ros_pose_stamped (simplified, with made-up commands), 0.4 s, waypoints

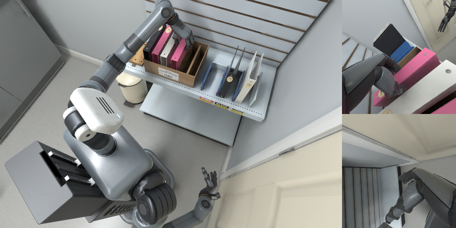R 351 -281 608, 60 78 -17, 38 -47 -80, 96, tips 17 -13 122, 29 106 123, 6 107 125, -18 107 121. L 652 267 953, 8 2 -100, -36 93 -1, 31, tips 17 -24 123, 26 -72 124, 6 -72 124, -15 -71 121. Base. Camera 89 -254 1752, 28 30 -91, 73 -68 0
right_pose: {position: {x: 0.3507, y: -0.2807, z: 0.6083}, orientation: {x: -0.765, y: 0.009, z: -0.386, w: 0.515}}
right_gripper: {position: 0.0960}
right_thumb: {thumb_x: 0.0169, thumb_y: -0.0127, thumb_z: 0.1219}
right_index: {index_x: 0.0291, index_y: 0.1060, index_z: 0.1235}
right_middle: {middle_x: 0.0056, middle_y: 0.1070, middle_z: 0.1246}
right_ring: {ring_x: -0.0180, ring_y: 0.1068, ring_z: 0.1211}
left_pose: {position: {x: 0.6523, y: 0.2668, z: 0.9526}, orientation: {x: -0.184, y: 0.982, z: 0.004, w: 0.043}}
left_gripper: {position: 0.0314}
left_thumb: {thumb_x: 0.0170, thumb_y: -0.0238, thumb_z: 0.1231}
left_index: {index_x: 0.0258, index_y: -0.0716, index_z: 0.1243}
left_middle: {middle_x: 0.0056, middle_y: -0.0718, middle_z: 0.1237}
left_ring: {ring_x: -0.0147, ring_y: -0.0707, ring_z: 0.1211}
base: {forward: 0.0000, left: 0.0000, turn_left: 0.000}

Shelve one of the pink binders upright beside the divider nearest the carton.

right_pose: {position: {x: 0.3511, y: -0.2806, z: 0.6081}, orientation: {x: -0.766, y: 0.008, z: -0.387, w: 0.513}}
left_pose: {position: {x: 0.6529, y: 0.2662, z: 0.9768}, orientation: {x: -0.181, y: 0.982, z: 0.005, w: 0.046}}
left_gripper: {position: 0.0154}
left_thumb: {thumb_x: 0.0205, thumb_y: -0.0567, thumb_z: 0.1111}
left_index: {index_x: 0.0238, index_y: -0.0498, index_z: 0.1183}
left_middle: {middle_x: 0.0056, middle_y: -0.0608, middle_z: 0.1216}
left_ring: {ring_x: -0.0147, ring_y: -0.0642, ring_z: 0.1191}
